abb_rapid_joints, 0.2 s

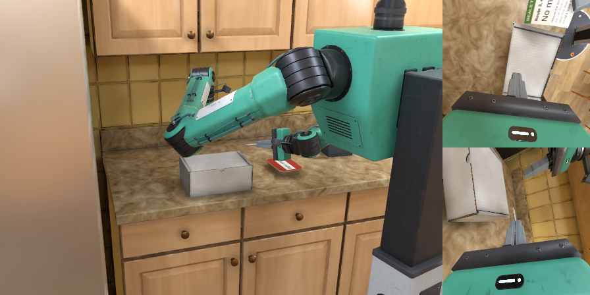R joints 59 23 -108 114 -28 -81 19, 536 28 166, 93 29 -23, 25 -6 97, 0. L joints 54 25 -46 83 60 -104 -62, 663 166 199, -2 -14 -99, -98 22 -1, 0. Torso joints 863. Base. Camera -718 947 710, 81 -48 -34, -51 -86 1
T_ROB_R: MoveAbsJ [58.9,22.7,-108.4,113.7,-28.5,-80.6,19.0], vmax, fine, tool0;
T_ROB_R: g_MoveTo 0.2;
T_ROB_L: MoveAbsJ [53.7,25.0,-46.1,82.9,59.8,-103.7,-61.8], vmax, fine, tool0;
T_ROB_L: g_MoveTo 0.0;
Set_torso [862.5];
Set_base [0.0,0.0,0.0];

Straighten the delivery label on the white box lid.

T_ROB_R: MoveAbsJ [59.2,15.4,-106.4,108.4,-25.2,-80.9,17.1], vmax, fine, tool0;
T_ROB_R: g_MoveTo 0.0;
T_ROB_L: MoveAbsJ [53.7,25.0,-46.0,82.9,59.8,-103.8,-61.7], vmax, fine, tool0;
Set_torso [861.7];
